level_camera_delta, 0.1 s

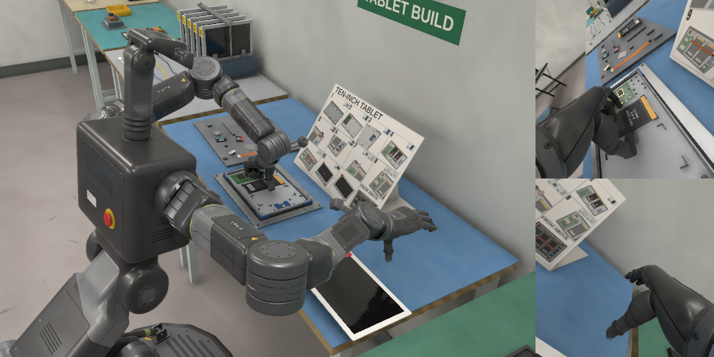R 332 773 922, 37 91 20, 72 -42 55, 96, tips 15 -12 123, 21 106 124, 4 106 125, -13 107 122, -28 104 102. L -5 858 1287, 4 100 5, 46 2 -89, 34, tips 16 -13 110, 15 -81 111, 6 -44 74, -10 -39 64, -22 -40 58. Base. Camera 878, 0 55 84, 100 -1 0

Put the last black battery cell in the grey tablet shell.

R500500500t500500500 L499497500500500500501t500500500i500500501m500500501r500500501l500500500
